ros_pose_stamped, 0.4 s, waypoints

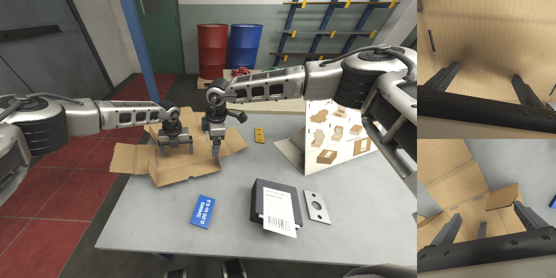R 490 -82 96, 7 3 -100, -100 3 -7, 101. L 529 65 15, 1 0 -100, -1 -100 0, 104. Base. Head -8 44. Camera 118 -11 476, 72 -10 -69, -14 -99 0
right_pose: {position: {x: 0.4899, y: -0.0818, z: 0.0960}, orientation: {x: -0.696, y: 0.717, z: -0.012, w: 0.035}}
right_gripper: {position: 0.1009}
left_pose: {position: {x: 0.5292, y: 0.0648, z: 0.0151}, orientation: {x: -1.000, y: 0.005, z: -0.003, w: 0.001}}
left_gripper: {position: 0.1037}
base: {forward: 0.0000, left: 0.0000, turn_left: 0.000}
head: {pan: -0.139, tilt: 0.766}

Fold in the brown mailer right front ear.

right_pose: {position: {x: 0.4938, y: -0.0823, z: 0.0948}, orientation: {x: -0.696, y: 0.717, z: -0.013, w: 0.039}}
right_gripper: {position: 0.0996}
left_pose: {position: {x: 0.5307, y: 0.0643, z: 0.0132}, orientation: {x: -1.000, y: 0.006, z: 0.002, w: 0.000}}
left_gripper: {position: 0.1040}
base: {forward: 0.0001, left: 0.0000, turn_left: 0.000}
head: {pan: -0.140, tilt: 0.765}
